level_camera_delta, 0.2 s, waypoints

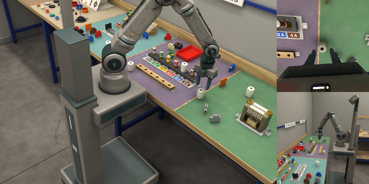R 360 877 1183, 1 100 0, 75 0 -66, 47. Base. Camera 968, 2 62 79, 100 -3 0

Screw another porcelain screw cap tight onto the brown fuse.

R499521502500501500507 B500500500
